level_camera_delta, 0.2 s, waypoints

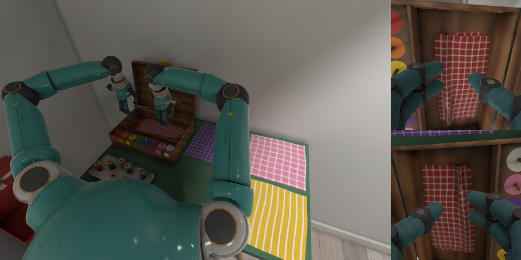R -133 546 672, 7 99 16, -38 17 -91, 27, tips 0 -23 146, 12 21 147, -12 21 147. L -307 543 745, 6 98 17, 37 -18 91, 27, tips 0 22 145, 12 -21 147, -12 -21 147. Base. Camera 1479, -2 68 74, 100 3 0

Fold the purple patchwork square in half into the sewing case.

R523500494499500501504t500498500i500502500m500502500 L522499494498500501504t500502500i500498500m500498500 B500500500
